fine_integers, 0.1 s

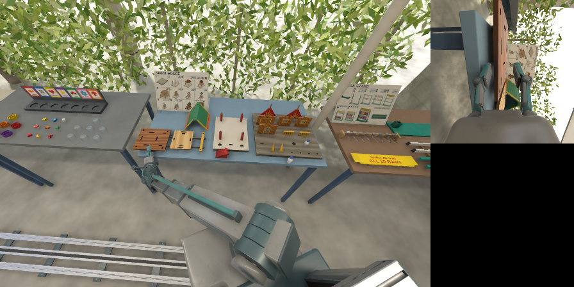R 764 326 16, 98 -7 -16, 16 -1 99, 44. Base. Camera 25 144 909, 58 -21 -79, -34 -94 0
76407,32616,1630,13612,12686,10774,4435,0,0,0

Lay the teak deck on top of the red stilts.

77134,32563,1630,13624,12689,10771,4435,9,25,-1
